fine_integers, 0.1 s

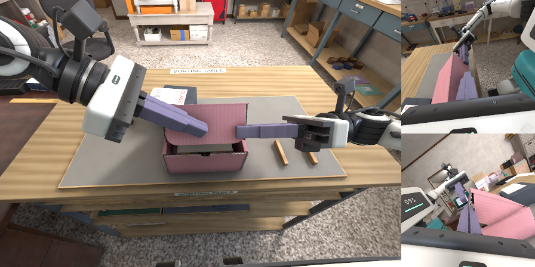R 360 -98 157, 1 100 0, 77 0 -64, 2. L 351 -13 181, -1 -82 -57, -100 1 0, 0. Base. Head -3 50. Camera 146 -5 414, 64 -4 -77, -6 -100 0
36010,-9780,15708,-14582,-6776,-6885,181,35088,-1280,18088,16378,-16446,8504,0,0,0,0,-566,8773

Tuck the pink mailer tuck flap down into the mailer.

36081,-9777,15638,-14586,-6787,-6895,1681,35272,-1490,17987,16392,-16432,8553,0,-18,0,0,-549,8769
